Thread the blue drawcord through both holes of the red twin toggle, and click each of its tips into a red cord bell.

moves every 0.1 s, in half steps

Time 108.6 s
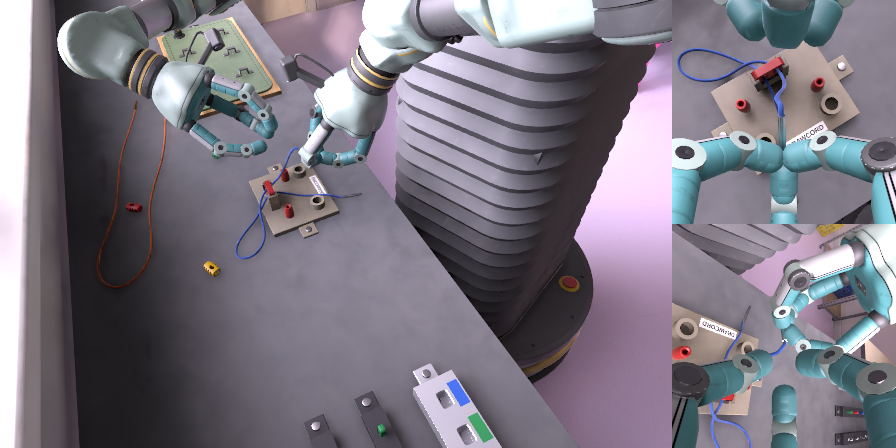C548 R467599383584551482509453412020t500482647i516509646m484509646e444575459 L485611380449586506468474591000t500508633i507495633m494497632e549527325

R516500497502496506500 L502498500
R527504494503496510500
R535510493505496510500
R541514491505496510500
R543518491503496510500
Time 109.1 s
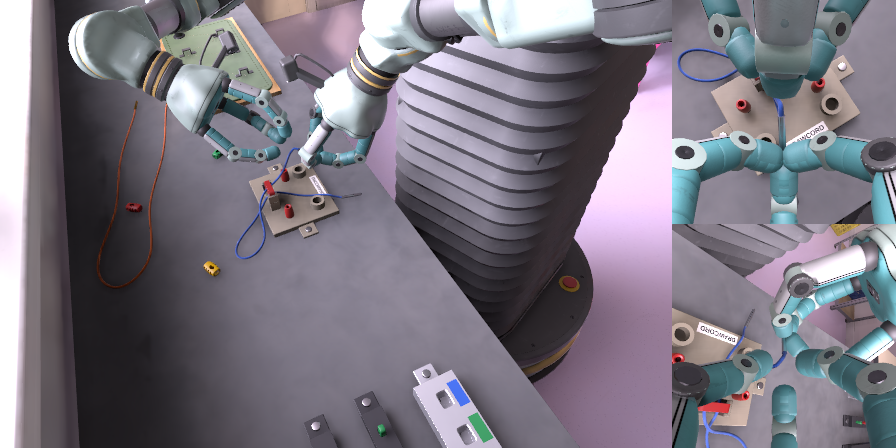C548 R472602382581556486514457411020t500482647i516509646m484509646e445576458 L485611380449586506468474591000t500508633i507495633m494497632e549527325

R539516495
R532514499
R522508500
R514504499
hold
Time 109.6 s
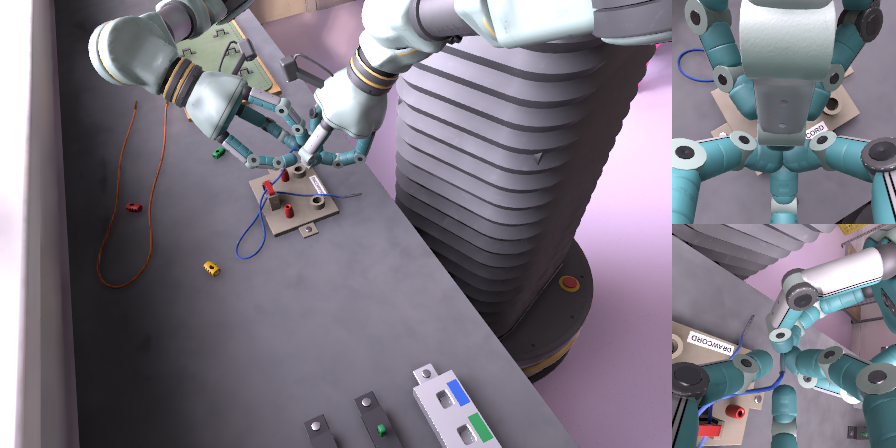C548 R477604381580558486516457411020t500482647i516509646m484509646e446579457 L485611380449586506468474591000t500508633i507495633m494497632e548527325

hold
R504498500
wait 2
Rt500505500i496498500m504498500
hold
Rt500505500i496498500m504498500
Rt500505500i496498500m504497500
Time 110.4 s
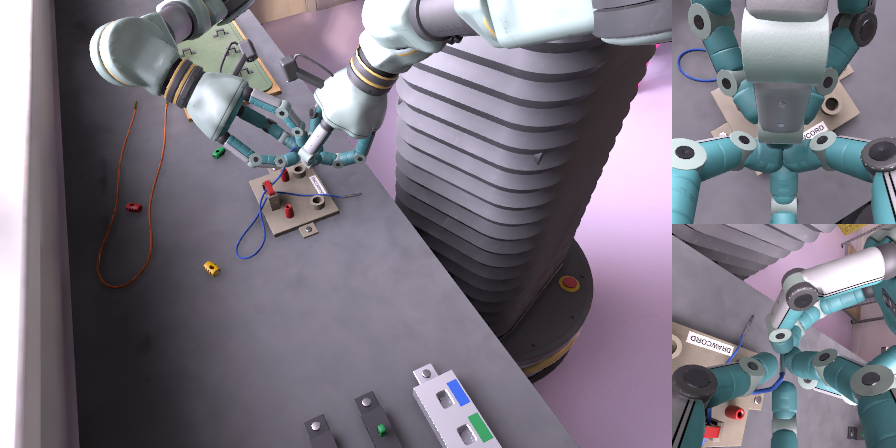C548 R477605381580558486516457411012t500487647i512507647m488507646e446579457 L485611380449586506468474591000t500508633i507495633m494497632e548527325

Rt500505500i496498500m504497500
Rt500505500i496498500m504497500
Rt500505500i496497500m504497500
Ri496497500m505497500
Rt500500499i495497500m501500500
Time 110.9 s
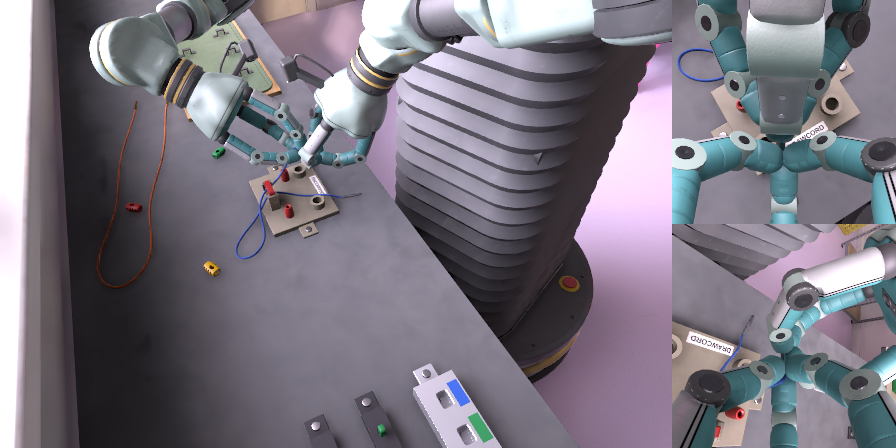C548 R477605381580558486516457411002t500492647i508505647m491505647e446579457 L485611380449586506467474591000t500508633i507495633m494497632e549527325

Rt500505497i495497497m506497497
Rt500510495i490494493m511494493
Rt500513494i487493491m515492491
Rt500510496i489494494m512493493
Ri490494494
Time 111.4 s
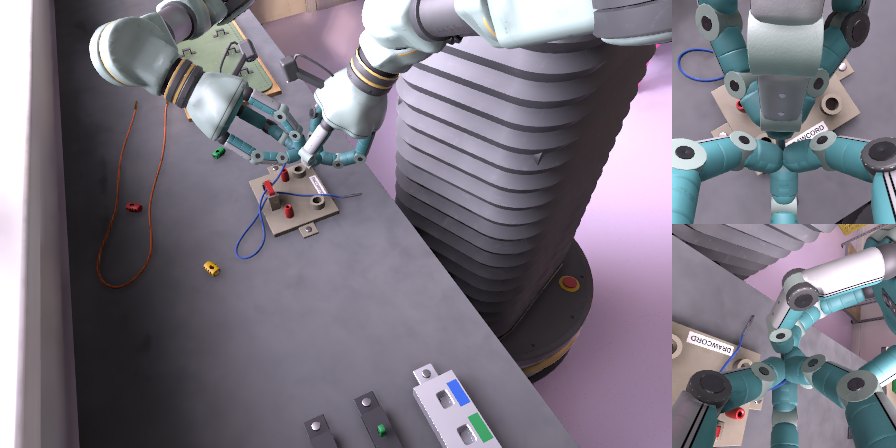C548 R477605381580558486516457411000t500494647i506504647m492505648e446579457 L485611380449586506467474591000t500508633i507495633m494497632e549527325

hold
Rt500509495
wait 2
Lt500498499i498503498m502501499
Lt500499500i499500500m501500500
Lt500502500i501499500m499499500
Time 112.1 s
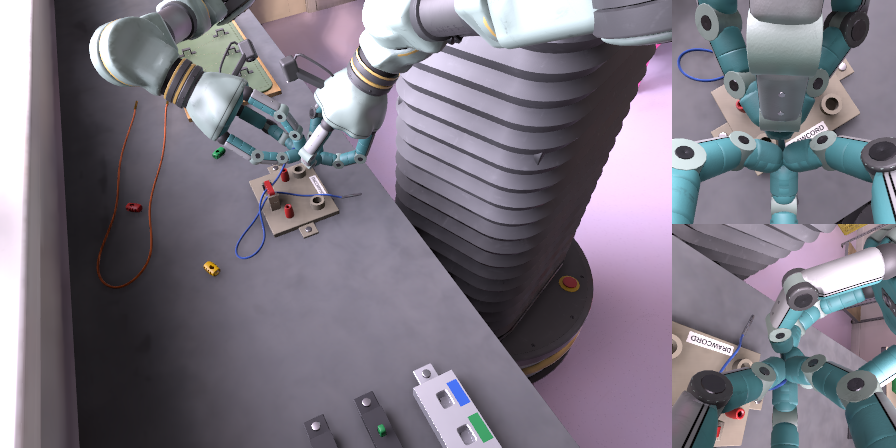C548 R477605381580558486516457411000t500494647i506504647m492505648e446579457 L485611380449586506468474591000t500508633i507494634m494496633e549527325

Lt500504500i503498500m497498500
Lt500506499i505498499m494497499
Lm495497500
hold
Li502500500
L506498500
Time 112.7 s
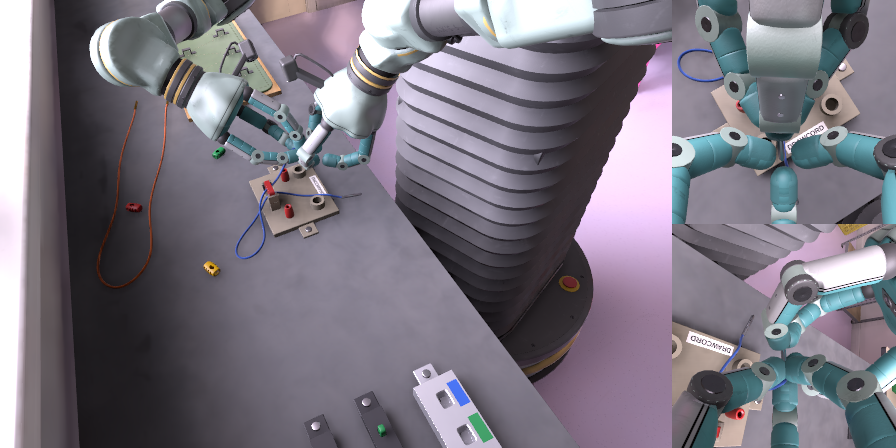C548 R477605381580558486516457411000t500494647i506504647m492505648e446579457 L485611380449586506468474591012t500514633i512492633m488493632e549527325

L510498499
L518496497
L526494496
L532492497504502502500
R502496500502500502500 L533492495510502505500
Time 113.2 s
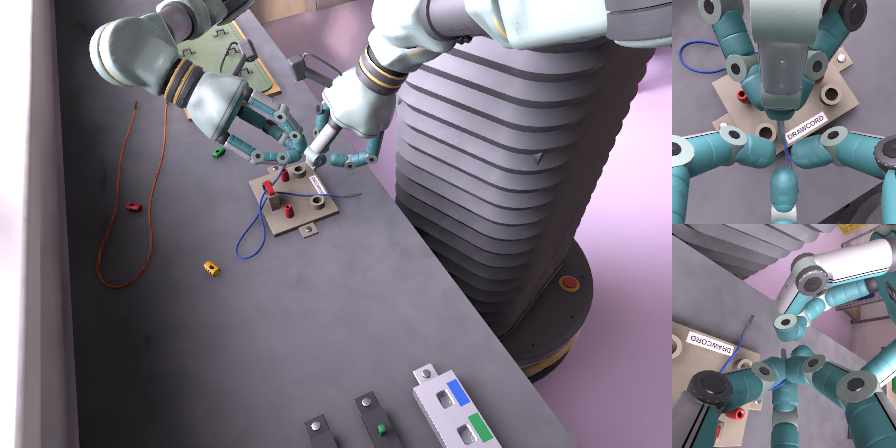C548 R477605381580558486516457411000t500494647i506504647m492505648e446579457 L488610380449586507468474591013t500514632i513493633m488493632e551527323

R502498502502500506500 L525492492517500509500
R502498504501500510500 L513494491527500512500
R499498508503498518500 L503496492535500515500
R495496512504498528500 L495496492539500517500
R493496513505498537500 L491496491541500519500
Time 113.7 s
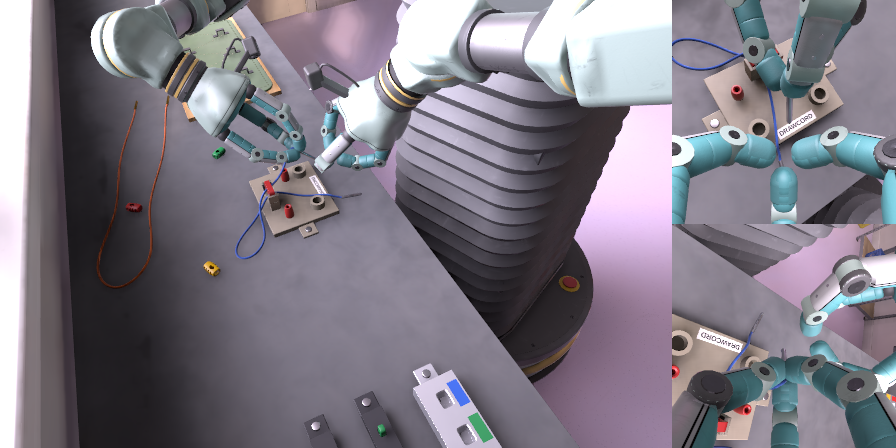C548 R477605382575565488520460411000t500494647i506504647m492505648e445577458 L490609379442579522471455584013t500514632i513493633m488493632e563536314

R493496515507500543500 L489496493542500521500e573572470
R493496517506498545500 L489496493542500521500
R493496517506498547500 L489496493542500521500
R492498519506498547500 L489498491541500519500
R495498518506498549500 L491498493537500517500
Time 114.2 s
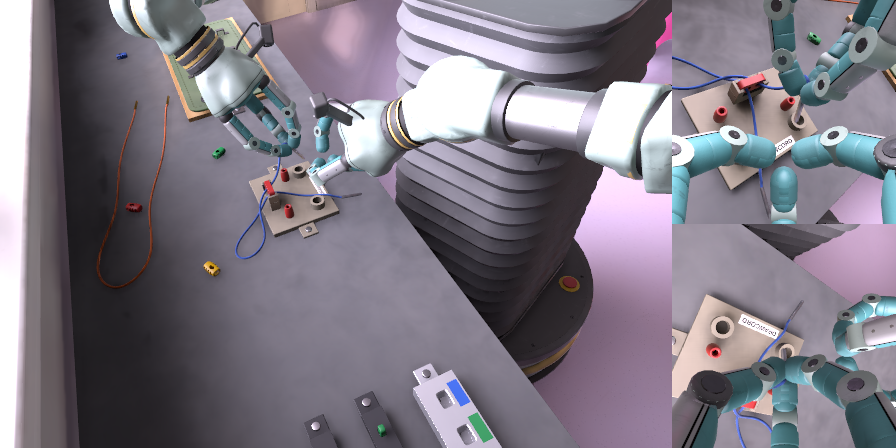C548 R474606386551586492532473409000t500494647i506504647m492505648e442570459 L487608378432560543479428567013t500514632i513493633m488493632e577550309

R493498517506498549500 L492498495531500515500
R493498517506498547500 L494496498523500512500
R492500519506498547500 L496496498515500507500
R492502519506498545500
R495504518507498543500
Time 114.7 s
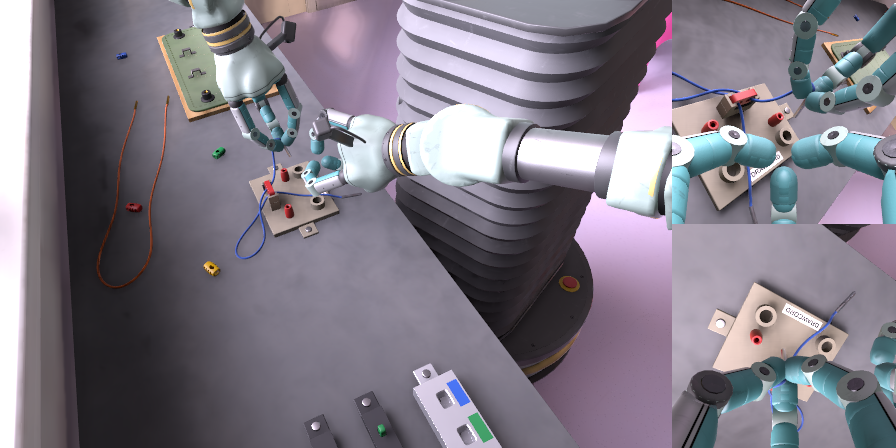C548 R471606389523597496539488409000t500494647i506504647m492505648e440562457 L485608377429547552485418554013t500514632i513493633m488493632e581556309

R497510514505500537500 L502498502
R497516510504500528500
R499520508503500518500
R500520504
R502516502
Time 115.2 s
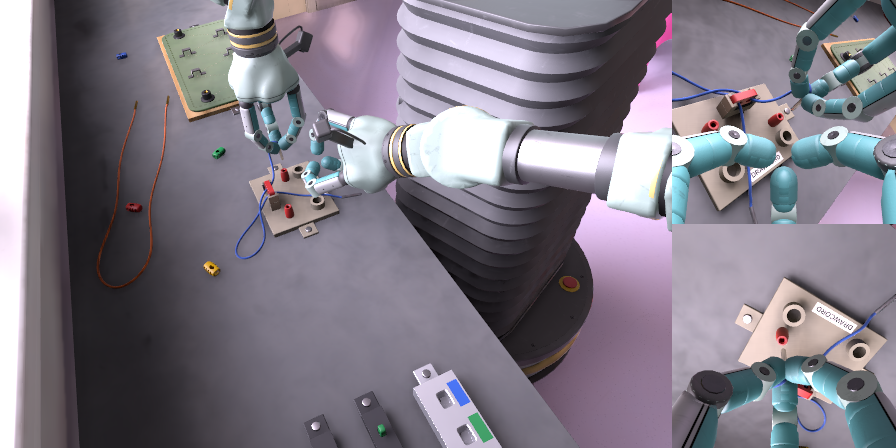C548 R470610391501600500541500409000t500494647i506504647m492505648e439560454 L485608377429547552485417554013t500514632i513493633m488493632e581556309

R502512502
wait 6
L502498502
hold
hold
R502498500498500502500
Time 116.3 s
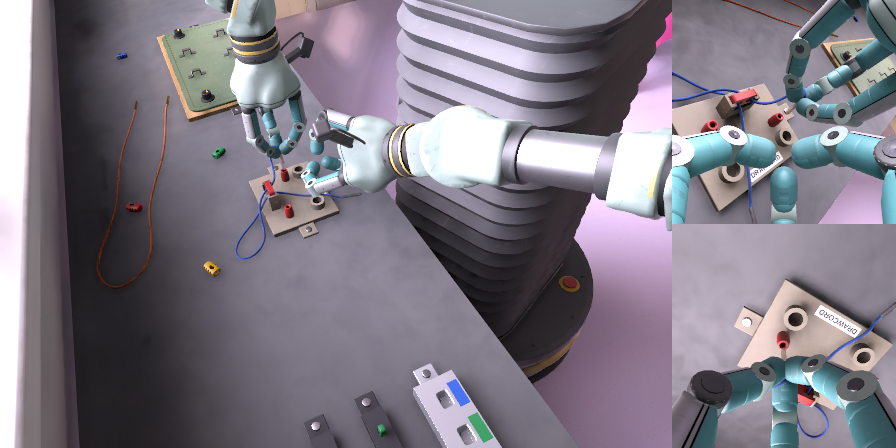C548 R470612392500600500541500409000t500494647i506504647m492505648e440561455 L485608377429547552485417554013t500514632i513493633m488493632e581556309

R502500502494500504500 L502498502
R502504504488500505500
R504506506484500505500
R503508508484500505500
R504510506486500505500
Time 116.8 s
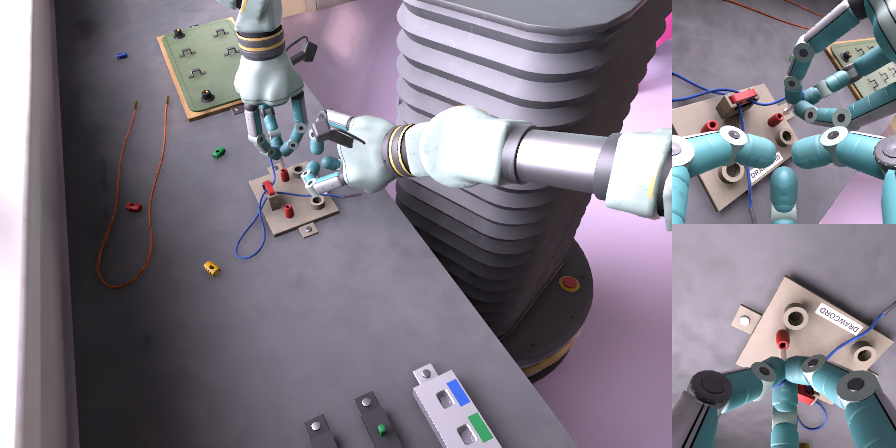C548 R470613392497600491541493409000t500494647i506504647m492505648e440563459 L485608377429547552485417554013t500514632i513493633m488493632e581556309

R502512504490500503500
R502514502494500504500
R502514502
R502514502
R502516502
